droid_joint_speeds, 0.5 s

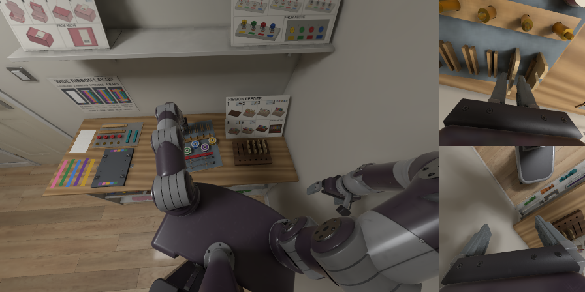R joints 31 -5 36 122 0 27 -31, 277 -318 308, 0 0 -100, 0 100 0, 94. L joints 35 83 7 54 1 16 -3, 538 521 55, 28 19 -94, -55 83 0, 24. Torso joints 857. Base. Head 21 59. Camera 6 26 917, 48 18 -86, 36 -93 0

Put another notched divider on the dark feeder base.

[0.00, 0.00, 0.00, 0.00, 0.00, 0.00, 0.00, 0.00, 0.00, 0.03, 0.00, -0.02, -0.03, 0.00, 0.05, 1.00, 0.000, 0.000, 0.000, 0.000, 0.00, 0.00]
